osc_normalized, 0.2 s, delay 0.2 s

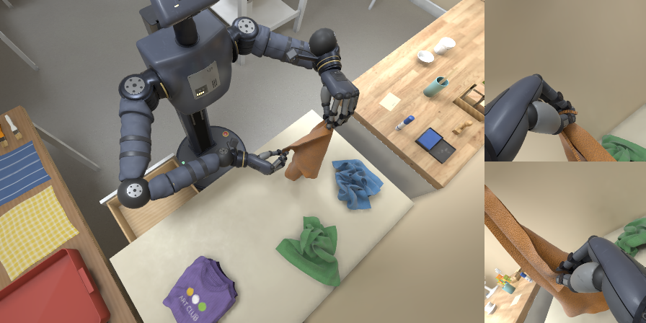R 502 68 1069, 11 99 -12, 99 -10 6, 0, tips 15 40 126, 22 53 127, 3 50 125, -13 47 122, -28 49 109. L 568 121 1306, 53 -38 -76, -74 23 -63, 0, tips 17 -39 125, 22 -51 126, 5 -49 125, -13 -47 121, -27 -49 109. Base. Camera 674 -283 1839, -29 25 -92, 63 78 2

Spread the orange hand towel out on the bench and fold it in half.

[-0.007, -0.178, 0.068, -0.140, -0.056, 0.081, 1.00, 0.000, 0.000, 0.000, 0.000, 0.000, 0.000, 0.000, 0.000, 0.000, 0.000, 0.000, 0.000, 0.000, 0.000, 0.000, -0.037, 0.002, -0.020, -0.160, 0.119, -0.003, 1.00, 0.000, 0.000, 0.000, 0.000, 0.000, 0.000, 0.000, 0.000, 0.000, 0.000, 0.000, 0.000, 0.000, 0.000, 0.000, 0.000, 0.000, 0.000]
